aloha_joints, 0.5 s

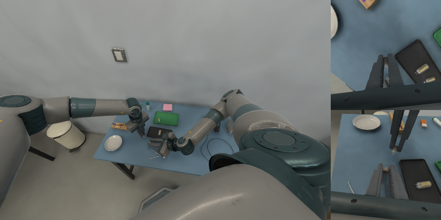R joints 55 51 -117 136 -23 -60 88, 445 -118 36, 66 47 -59, 58 -82 0, 16. L joints 87 1 -115 92 -93 65 -69, 519 -92 52, -1 -1 -100, 33 -95 1, 11. Torso joints 772. Camera 124 -42 696, 58 -33 -74, -50 -87 0
[1.524, 0.023, -1.999, 1.607, -1.627, 1.130, -1.205, 0.08, 0.967, 0.884, -2.035, 2.369, -0.400, -1.046, 1.532, 0.13, 0.772]

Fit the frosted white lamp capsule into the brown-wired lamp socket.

[1.497, 0.025, -2.018, 1.691, -1.703, 1.120, -0.819, 0.00, 0.947, 0.890, -2.029, 2.361, -0.446, -1.039, 1.544, 0.06, 0.772]
